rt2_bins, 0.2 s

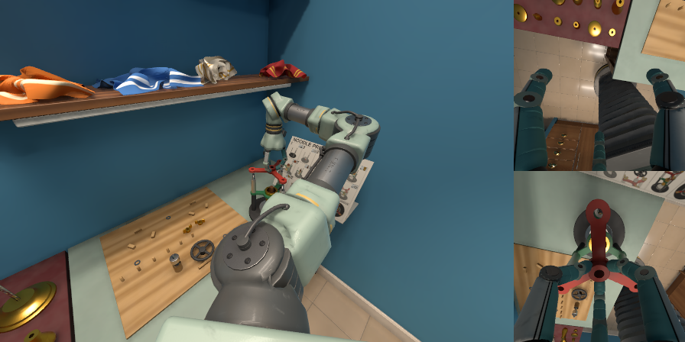R 36 -722 260, 0 1 -100, -56 83 1, 25, tips 0 -20 146, 18 10 146, -18 11 146. L 452 -29 325, 0 0 -100, 0 -100 0, 142, tips 0 82 147, 71 -41 147, -71 -41 147. Base. Head -84 32. Camera 33 -93 634, 9 -84 -53, -99 -10 0

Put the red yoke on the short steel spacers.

0 127 127 124 128 128 129 236 128 128 128 128 128 128 128 128 128 128 128 128 128 128 128 0 128 128 128 128 128 128 128 128 128 128 128 128 128 128
